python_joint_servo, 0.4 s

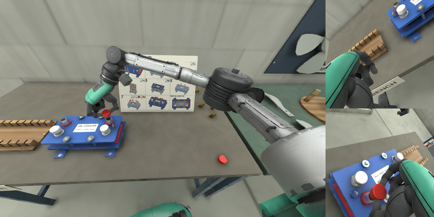R joints 93 12 -80 74 111 -72 -50, 480 107 980, 0 -1 -100, -30 95 -1, 15, tips 17 24 107, 18 63 108, 7 45 63, -10 43 56, -22 42 51. L joints -22 38 65 131 76 -96 -15, 301 464 979, 0 0 -100, -99 17 0, 27, tips 16 -18 107, 16 -76 108, 7 -43 74, -10 -40 66, -22 -39 60. Torso joints 241. Base. Head -15 36. Camera 140 -22 1297, 70 -21 -68, -26 -97 3
right.servo_j([1.618, 0.218, -1.402, 1.283, 1.929, -1.260, -0.874])
right.gripper.move(0.015)
right.move_thumb(0.017, 0.024, 0.107)
right.move_index(0.018, 0.063, 0.108)
right.move_middle(0.007, 0.045, 0.063)
right.move_ring(-0.010, 0.043, 0.056)
right.move_little(-0.022, 0.042, 0.051)
left.servo_j([-0.383, 0.670, 1.136, 2.278, 1.322, -1.672, -0.264])
left.gripper.move(0.027)
left.move_thumb(0.016, -0.018, 0.107)
left.move_index(0.016, -0.076, 0.108)
left.move_middle(0.007, -0.043, 0.074)
left.move_ring(-0.010, -0.040, 0.066)
left.move_little(-0.022, -0.039, 0.060)
torso.move(0.241)
base.move(0.000, 0.000, 0.000)
head.move(-0.263, 0.629)

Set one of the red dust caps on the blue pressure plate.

right.servo_j([1.585, 0.221, -1.411, 1.284, 1.906, -1.232, -0.893])
right.gripper.move(0.013)
right.move_thumb(0.016, 0.023, 0.105)
right.move_index(0.019, 0.057, 0.105)
right.move_middle(0.007, 0.045, 0.064)
right.move_little(-0.021, 0.042, 0.052)
left.servo_j([-0.383, 0.669, 1.137, 2.278, 1.323, -1.672, -0.265])
left.gripper.move(0.028)
left.move_ring(-0.010, -0.040, 0.065)
